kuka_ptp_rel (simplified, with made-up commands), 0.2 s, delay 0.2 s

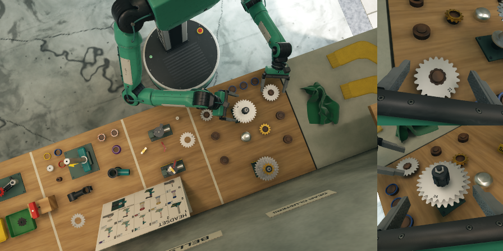R joints 31 23 -41 114 -136 65 -2, 582 1 129, 46 66 -60, 82 -57 0, 110. L joints 4 20 -3 116 -140 66 -19, 590 237 50, 67 -42 -61, -52 -85 0, 102. Torso joints 664. Base. Camera 652 -290 1457, -8 4 -100, 48 88 0

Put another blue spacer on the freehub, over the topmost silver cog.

R: PTP_REL {A1 -4.74, A2 2.10, A3 -1.26, A4 3.35, A5 -1.30, A6 -2.02, A7 -0.77}
R: GRIP(74.3)
L: PTP_REL {A1 0.03, A2 -0.01, A3 -0.02, A4 -0.06, A5 -0.01, A6 -0.01, A7 -0.01}
